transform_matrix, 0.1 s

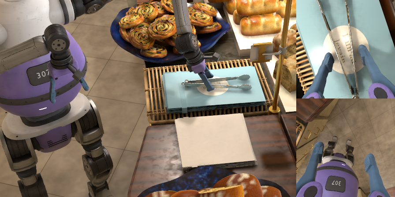R 445 16 305, 0 0 -100, 0 -100 0, 100. L 384 598 54, 22 37 -90, 86 -51 0, 62. Camera 1673 -258 1324, -69 31 -66, 46 88 -7
right matrix: 1.000 0.000 0.000 0.445 0.000 -1.000 0.000 0.016 0.000 0.000 -1.000 0.305; gripper: 0.100
left matrix: 0.459 0.861 0.218 0.384 0.780 -0.508 0.366 0.598 0.426 0.002 -0.905 0.054; gripper: 0.062

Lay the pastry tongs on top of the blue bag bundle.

left matrix: 0.465 0.861 0.207 0.383 0.780 -0.508 0.364 0.595 0.418 -0.008 -0.908 0.084
